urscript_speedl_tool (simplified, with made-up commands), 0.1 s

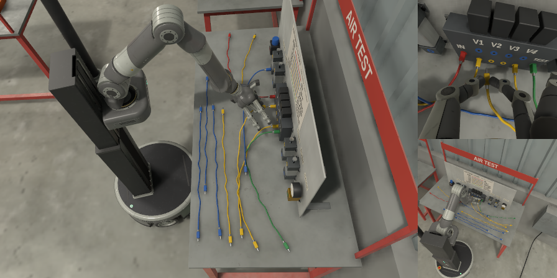R 150 1257 894, 66 76 2, 10 -6 -99, 6, tips 0 -17 175, 30 126 156, 0 13 177, -30 126 155. Base. Camera 1368, -7 87 49, 100 8 0

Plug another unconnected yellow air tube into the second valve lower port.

speedl(in_tool([-0.008, 0.013, 0.137, -0.33, -0.06, 0.28]), a=5)
rq_move(255)
set_thumb([0.000, 0.000, 0.000])
set_index([0.000, 0.000, 0.000])
set_middle([0.000, 0.000, 0.000])
set_ring([0.000, 0.000, 0.000])
set_base([0.000, 0.000, 0.00])
